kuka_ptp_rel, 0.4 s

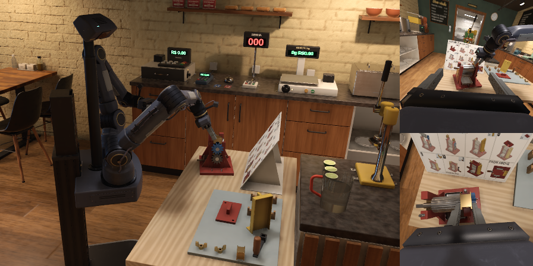R joints 1 40 46 96 106 -70 84, 534 -58 186, 48 -12 -87, -24 -97 0, 27. L joints 47 -17 -2 150 84 73 39, 326 204 266, 82 -57 -7, -56 -82 11, 110. Torso joints 482. Base. Camera -22 -1740 886, 26 90 -36, 96 -27 3

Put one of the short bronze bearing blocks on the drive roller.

R: PTP_REL {A1 -0.03, A2 0.07, A3 -0.11, A4 0.28, A5 -0.16, A6 0.17, A7 0.33}
R: GRIP(0.2)
